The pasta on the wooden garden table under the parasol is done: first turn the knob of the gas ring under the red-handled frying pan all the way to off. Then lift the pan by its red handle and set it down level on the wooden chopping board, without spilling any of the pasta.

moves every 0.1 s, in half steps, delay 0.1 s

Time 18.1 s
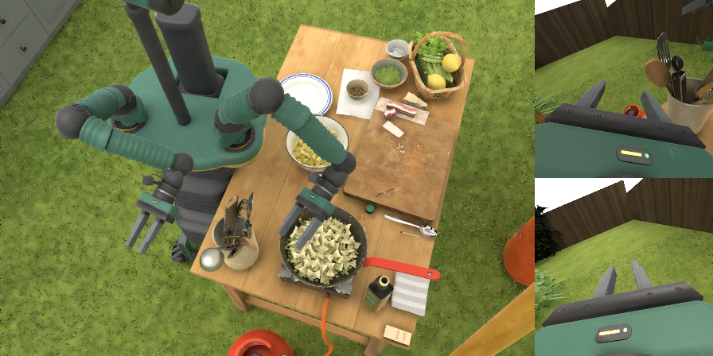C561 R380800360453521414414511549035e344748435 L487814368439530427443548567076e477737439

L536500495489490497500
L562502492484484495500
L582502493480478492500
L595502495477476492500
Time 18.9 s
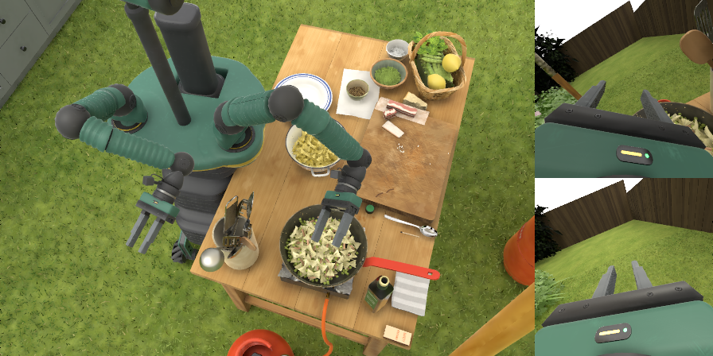C561 R380800360454521414414511549035e345748434 L515816366460516410436566539076e491747439

L605510519478478484500
L604514522480482483500
L602516525481484481500
L598524527482486478500
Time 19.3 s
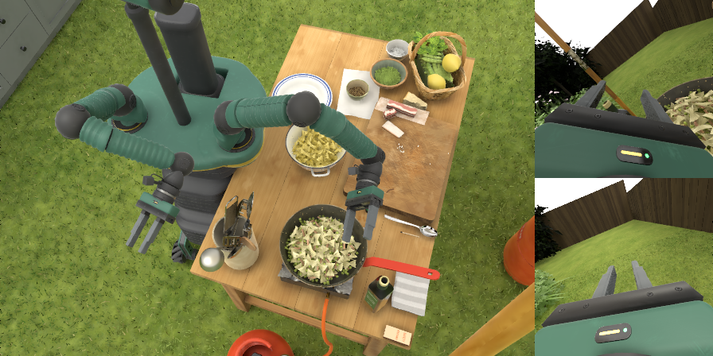C561 R380800360454521414414511549035e344748434 L537819369475504403440578519076e502758441

L591532527483490477500
L578548520484498474500e549608512
L559564509485504472500e545628508
L528574492489512474500
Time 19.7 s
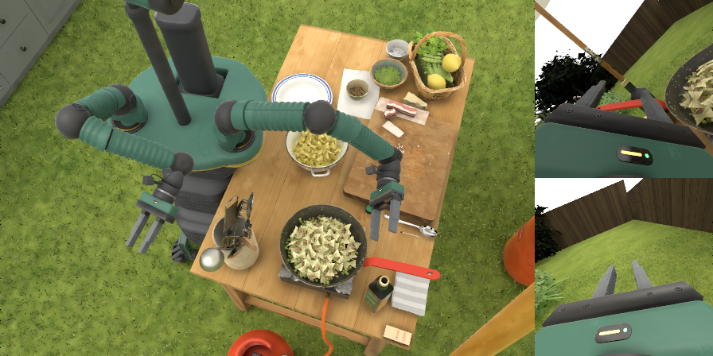C561 R380800360454521414414511549035e344748435 L557827374480496402453588506076e513776445

L500572479492514477500
L483554477496512484500
L480534483497510490500
L486512491
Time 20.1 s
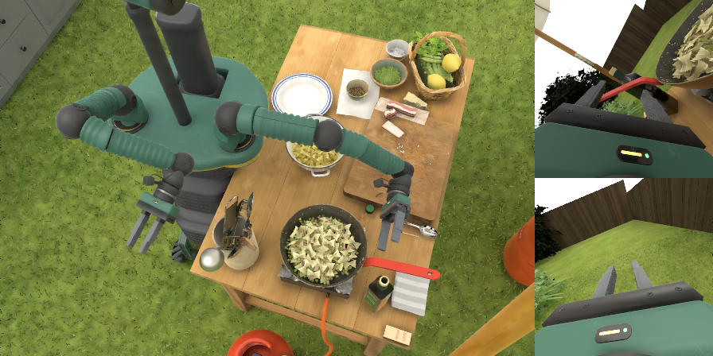C561 R380800360454521414414511549035e344748435 L559842371470494405469595504076e517799445

hold
hold
hold
hold
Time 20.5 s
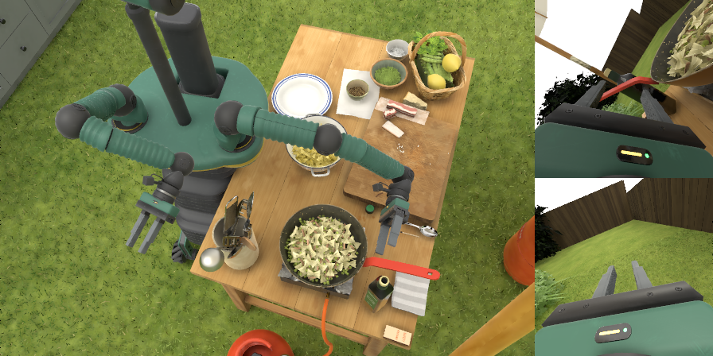C561 R380800360453521414414511549035e344748435 L558844369468494406470595504076e517802445

hold
L496496502
hold
hold
L496496502
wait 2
L493494488
L488494473502500499494
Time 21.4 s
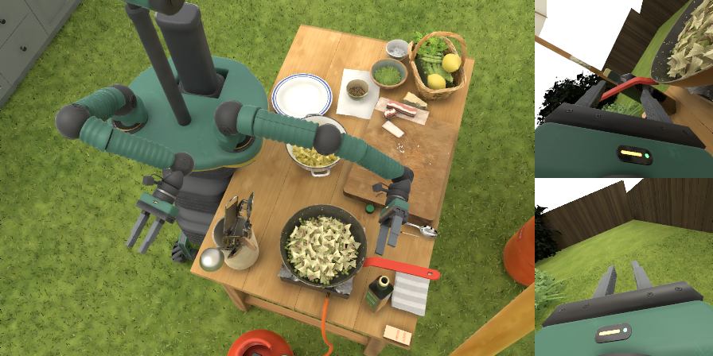C561 R380800360453521414414511549035e344748435 L558844369468494406470595504076e517802445

L484494461
L483494455500500500488
L482492457500500500500
L485490463500500500492
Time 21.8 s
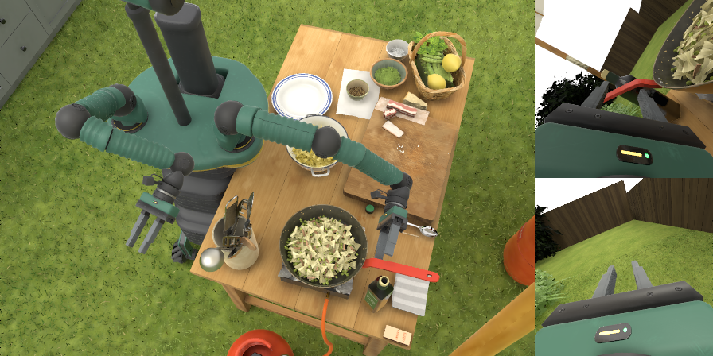C561 R380800360453521414414511549035e344748435 L555844362467495406471595505060e516801441

L486490473
L492492484
L494494492
hold
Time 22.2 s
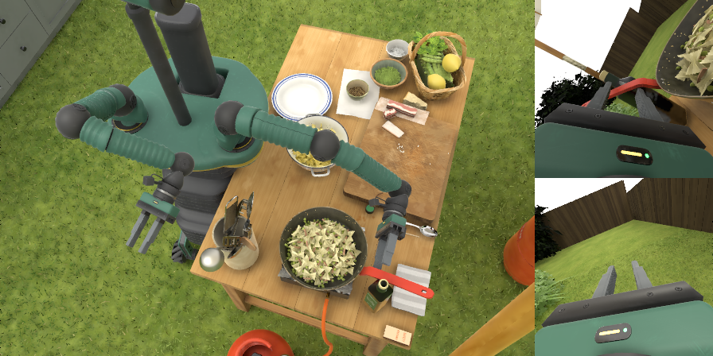C561 R380800360453521414414511549035e344748435 L553843355467495406471595505053e514800438

hold
L496494502500500500460
L496494502500500500460
L496494502498500501460
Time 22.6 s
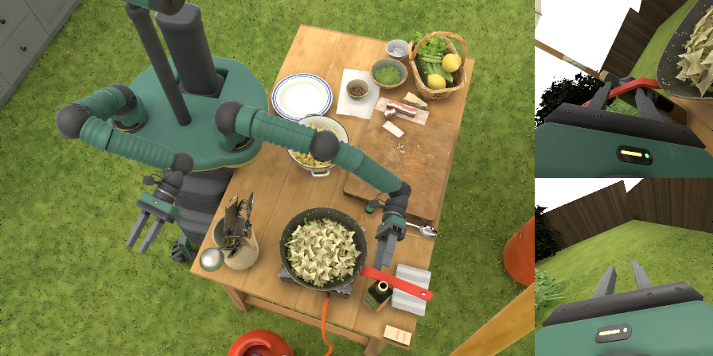C561 R380800360453521414414511549035e344748435 L553843355467495406471595505052e514800438

L497496504498500501463
hold
hold
hold
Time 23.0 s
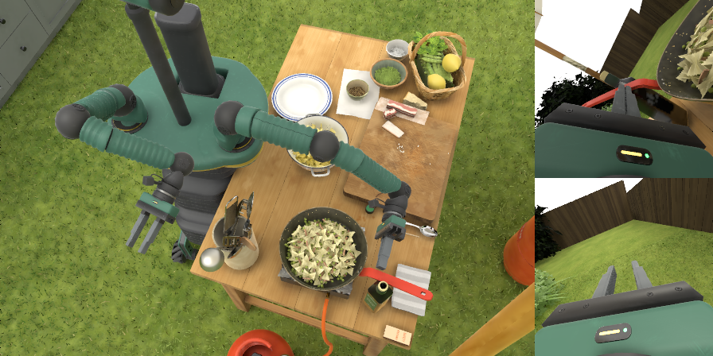C561 R380800360453521414414511549035e344748435 L553843355467495406470595505000e514800438

L496492502499500498500
L496486502498500496500
L497476504497500495500
L497468504497500495500
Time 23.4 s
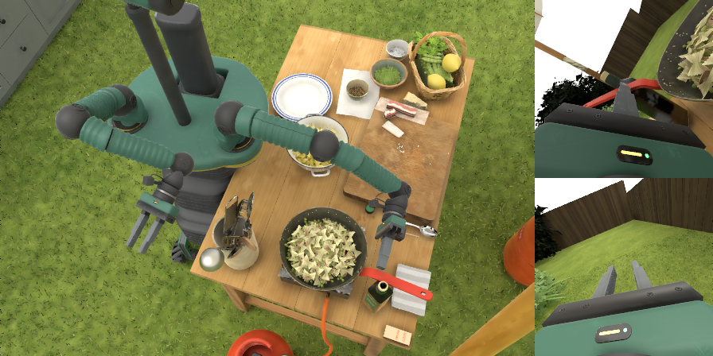C561 R380800360453521414414511549035e344748435 L553842355467494406471596504000e514799438

L497464504
L498462501
L498468501
L496476502e494488494
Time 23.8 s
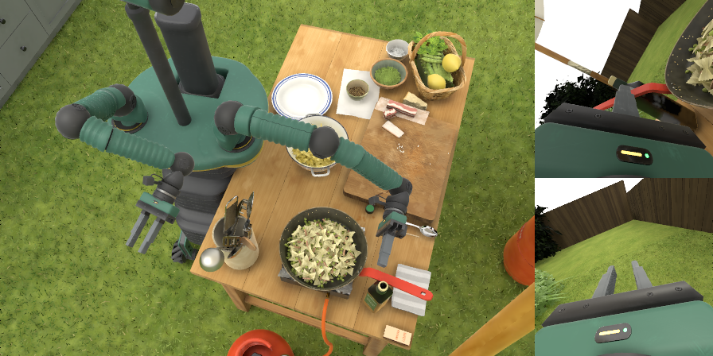C561 R380800360453521414414511549035e344748435 L553836355467494406474596503000e514794438

L497486504
hold
hold
hold
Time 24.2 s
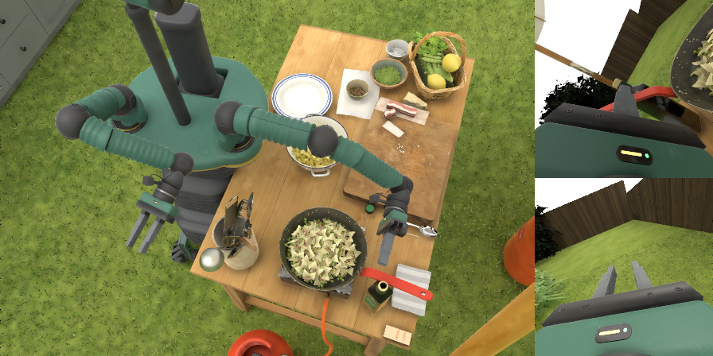C561 R380800360453521414414511549035e344748435 L553833355467494406474596503000e513792437

L506502503494494489513
L514508501487490480526
L521510500484488474500
L521512498482488471515
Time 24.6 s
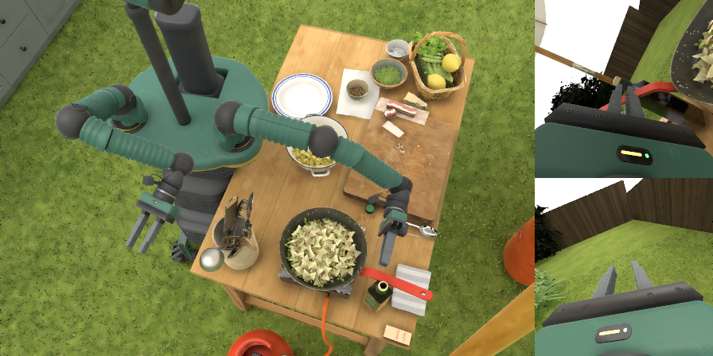C561 R380800360453521414414511549035e344748435 L555834355470492405480598498018e514793437

L521512493481486469500
L519512488482486471500
L518508486482488475500
L512506489486490478500
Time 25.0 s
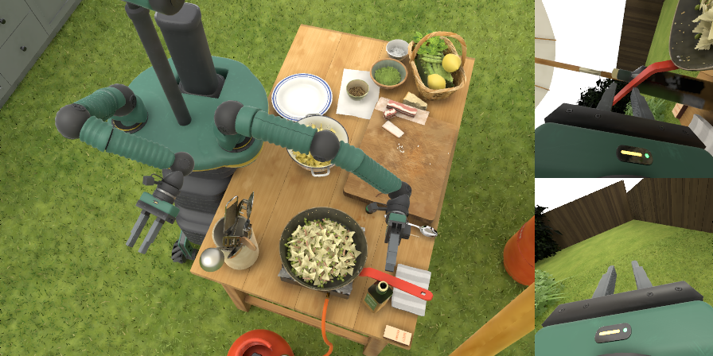C561 R380800360453521414414511549035e344748435 L559838353476486404502599485033e515801438

L507502496491492487500
L502498499497496495503
L499494503
hold
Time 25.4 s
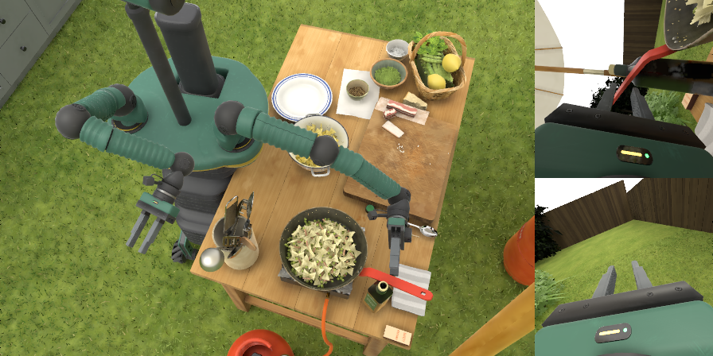C561 R380800360453521414414511549035e344748435 L562839351479481404514597478034e514807438

hold
hold
hold
L494492489
L490490476
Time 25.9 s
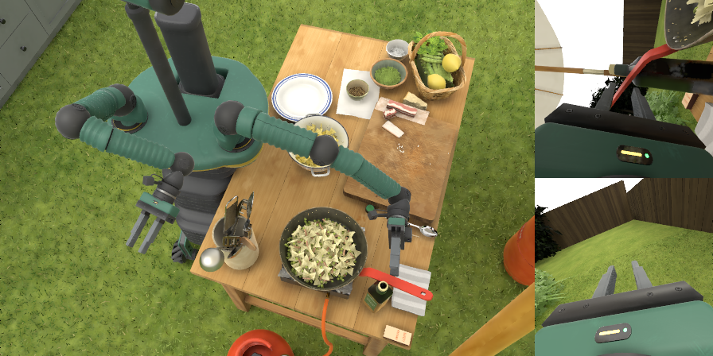C561 R380800360453521414414511549035e344748435 L562839351479482404514597479036e514807438

L490490472
L491490475
L492492481
L493492488
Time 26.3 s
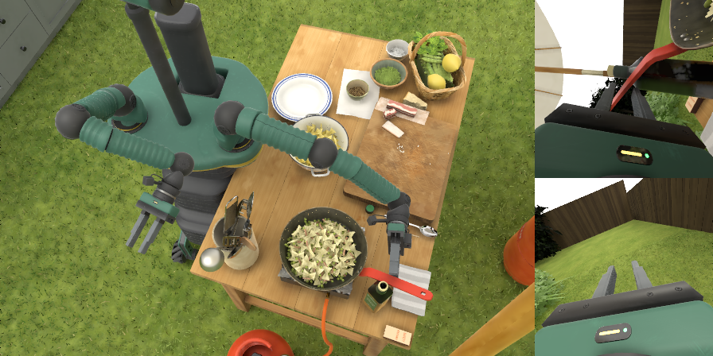C561 R380800360453521414414511549035e344748435 L560838345479482404514597479036e513807436

L496494493
L496494497
hold
L496494502500500500496
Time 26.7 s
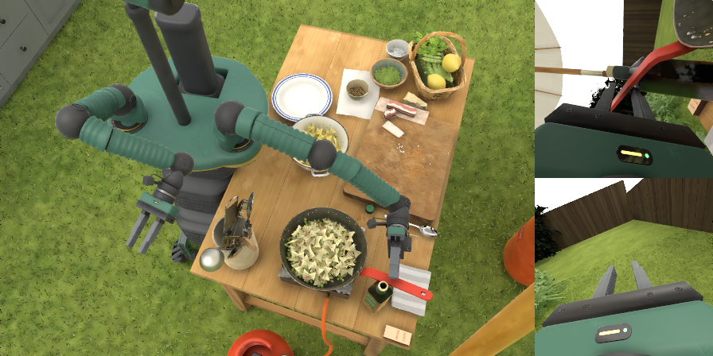C561 R380800360453521414414511549035e344748435 L560838343479482404514597479036e513808435

hold
L496496502500500500496
hold
L497496504498500501496
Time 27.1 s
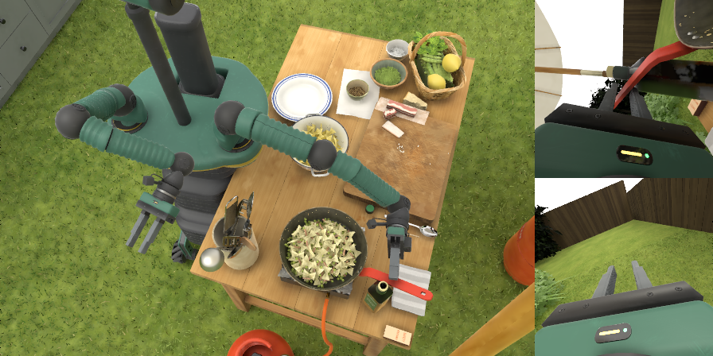C561 R380800360453521414414511549035e344748435 L560837343479482404513597479028e513808435

hold
L497494504500500500496
hold
L496496502500500500496
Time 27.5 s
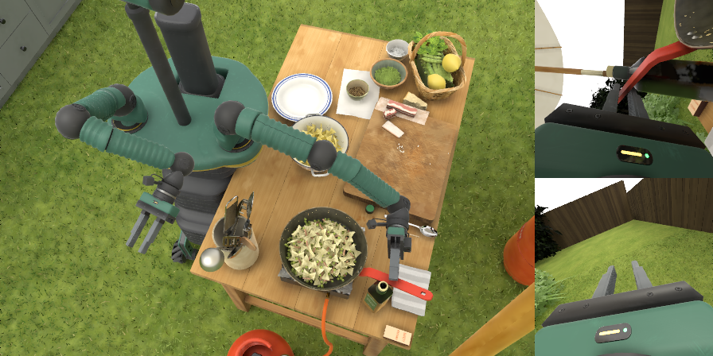C561 R380800360453521414414511549035e344748435 L560837343479481404513597478020e513808435

hold
L496494505500500500496
hold
L496494505500500500496
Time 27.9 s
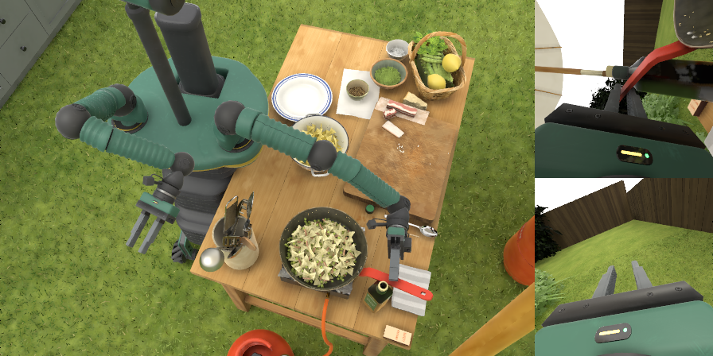C561 R380800360453521414414511549035e344748435 L560838343479481404513597478016e513808435

L499494507500498500505
L501494511
L503494514504496503500
L507494517504494503500
